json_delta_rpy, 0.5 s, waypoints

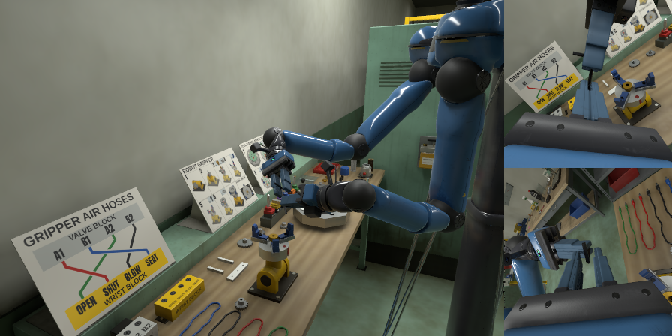R 519 261 1190, -28 82 -51, 80 -10 -60, 22. L 498 299 1170, 85 -43 -32, -53 -59 -61, 5. Base. Camera 347 1181 1542, 26 -92 -29, -96 -27 -3

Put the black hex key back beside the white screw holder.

{"right": {"position": {"x": 14.4, "y": -40.9, "z": 24.8}}, "left": {"position": {"x": -5.0, "y": 19.7, "z": -29.3}, "rotation": {"roll": 1.7, "pitch": 5.6, "yaw": 1.1}, "grip": 0.00}, "base": {"forward": 0.0, "left": -0.1, "turn_left": 0.0}}
